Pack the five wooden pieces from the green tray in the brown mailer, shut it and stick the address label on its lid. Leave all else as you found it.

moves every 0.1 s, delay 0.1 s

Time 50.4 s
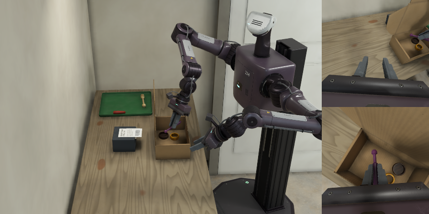C531 R513783673467591473436500577010e528696760 L533761607430564531540500592036e658721583

R502501487
R501500497500499500500
hold
hold
R500499502
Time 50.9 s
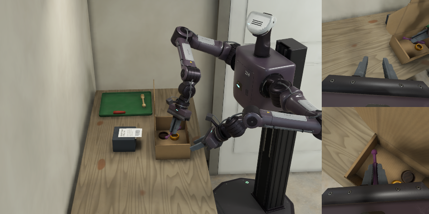C531 R513784667469591472433500574010e528697757 L533761607430564531540500592036e658721583

hold
R500499502
R500499503
R500499503
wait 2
R498512501500500500505
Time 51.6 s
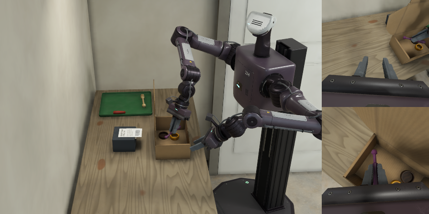C531 R513784668469591472433500574010e528697757 L533761607430564531540500592036e658721583

R495525501
R492534501
R491537500
R494534501
R497528502
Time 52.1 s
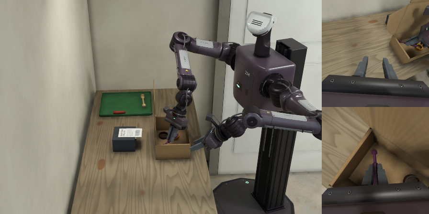C531 R509800667469591472433500574010e525707754 L533761607430564531540500592036e658721583

R499521501
R500516501499500500511e499507495
R501508501e500502496
Re500502498
hold
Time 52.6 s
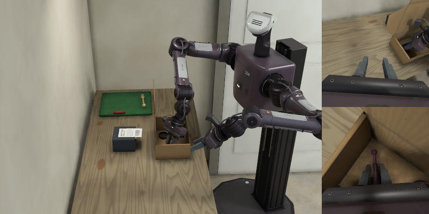C531 R508809667469591471433501574021e525710753 L533761607430564531540500592036e658721583

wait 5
R501500501
hold
hold
hold
R502483501
R503467501
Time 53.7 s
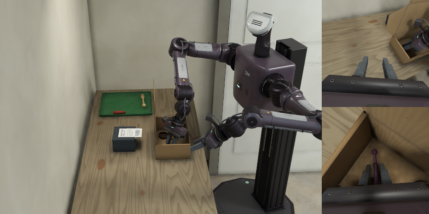C531 R509808667469591472433501575021e524710753 L533761607430564531540500592036e658721583

R503455502
R503451505500500501512
R500458520500502502500
R498470536499505502500e506482533
R497481547499506502500
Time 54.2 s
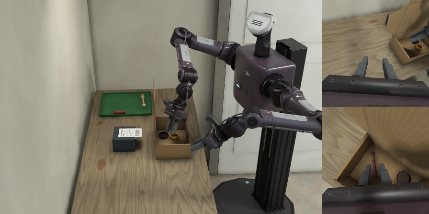C531 R509784675466590472436500577033e528697765 L533761607430564531540500592036e658721583

R496489553499507503500
R495493554498507503500
R495493554499507503500
R496493554499507503500e518502548
R496492553499507504500e521506549
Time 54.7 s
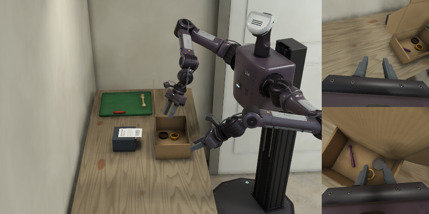C531 R507779704457587474447499585033e535697793 L533761607430564531540500592036e658721583

R495492554499507503500e525514550
R495493554499508503500e529520550
R494494554499508503500e534524548
R492494553499508504500e538528545
R486497552498508504500e540532538
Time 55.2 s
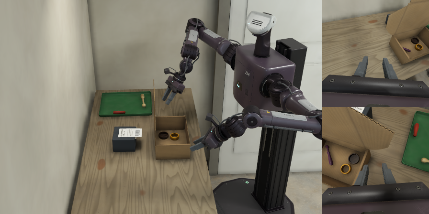C531 R505776731449583478458498591033e549706815 L533761607430564531540500592036e658721583

R480501550498509504500
R471506543498509504500
R463511535499510504500
R456515525499510505500
R453518516499508505500
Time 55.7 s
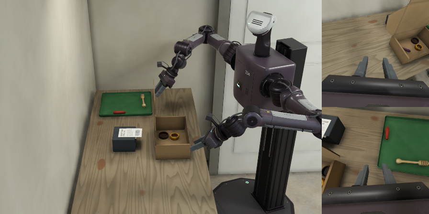C531 R487780755439578486476498597033e567722829 L533760607430564531540500592036e658721583

R452519509498507504500
R452520505498508504500
R453520503499507504500
R455519501498506504500e470497479
R464515500498505503500e476503482
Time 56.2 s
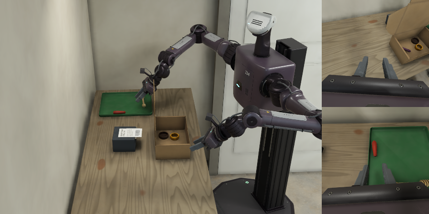C531 R460792760433574493490499599033e553718821 L533761607430564531540500592036e658721583

R476510499499504502500
R488504498
R497500499
hold
hold
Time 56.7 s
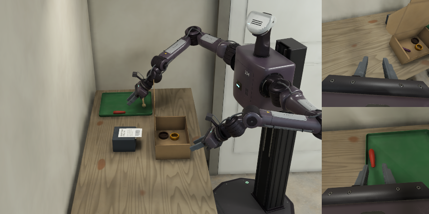C531 R454795760431572495493500600033e549718818 L533760607430564531540500592036e658721583

hold
hold
R501500499
hold
hold
R501499500
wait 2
R491510498500500501495
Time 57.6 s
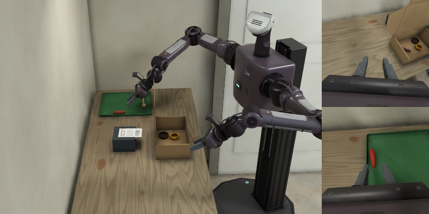C531 R454795760431572495493500600033e549718818 L533761607430564531540500592036e658721583

R481520496
R478524496500499500500
R481522497
R487518498
R492513500
